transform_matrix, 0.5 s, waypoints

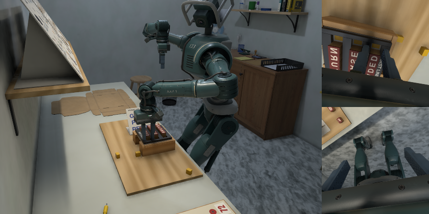R 272 -50 290, 0 0 -100, 0 -100 0, 110. L 364 430 88, 0 0 -100, 95 30 0, 27. Base. Camera 386 1398 628, -7 -92 -39, -100 7 1
right matrix: 1.000 0.000 0.000 0.272 0.000 -1.000 0.000 -0.050 0.000 0.000 -1.000 0.290; gripper: 0.110
left matrix: -0.301 0.954 0.000 0.364 0.954 0.301 -0.002 0.430 -0.001 -0.001 -1.000 0.088; gripper: 0.027
base: 0.000 0.000 0.000

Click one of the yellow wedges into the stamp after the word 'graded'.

left matrix: -0.292 0.956 0.000 0.365 0.956 0.292 -0.002 0.430 -0.002 0.000 -1.000 0.109
